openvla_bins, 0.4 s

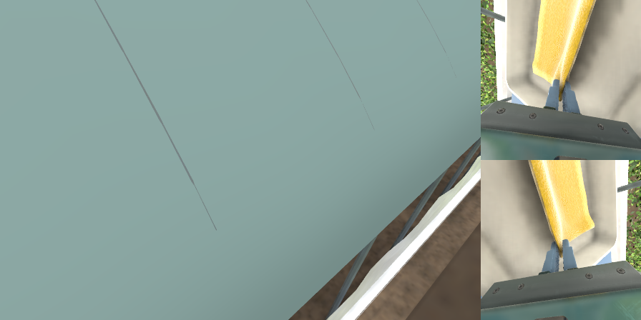R -346 368 1095, 40 89 23, 50 0 -87, 9. L -203 294 1183, 31 93 17, -55 3 83, 9. Base. Camera 1065, 2 -75 -66

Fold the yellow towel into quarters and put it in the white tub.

118 130 145 139 122 135 14 118 130 145 139 122 136 10 128 128 128
